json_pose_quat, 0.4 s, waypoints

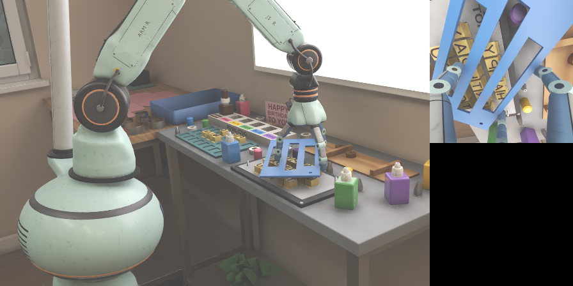R 421 -181 53, 1 -1 -100, 74 -68 1, 127, tips 0 -77 147, 59 35 149, -59 36 149. Base. Camera -303 -1029 471, 45 84 -31, 86 -50 -9
{"arm": {"position": [0.421, -0.181, 0.053], "rotation": [0.004, 0.916, 0.402, 0.003], "gripper": 0.127, "thumb": [0.000, -0.077, 0.147], "index": [0.059, 0.035, 0.149], "middle": [-0.059, 0.036, 0.149]}, "base": [0.000, 0.000, 0.000]}

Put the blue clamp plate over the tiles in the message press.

{"arm": {"position": [0.417, -0.180, 0.052], "rotation": [0.005, 0.846, 0.533, 0.004], "gripper": 0.112, "thumb": [0.000, -0.066, 0.149], "index": [0.056, 0.029, 0.150], "middle": [-0.057, 0.027, 0.150]}}
